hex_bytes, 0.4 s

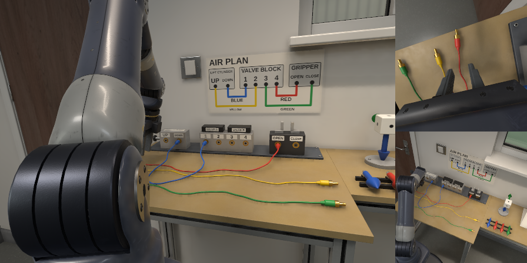R -203 263 794, -24 97 8, 32 0 95, 33. Camera 318, -2 25 97, 100 6 0

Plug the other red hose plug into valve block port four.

8948058267EA7FD861B2C
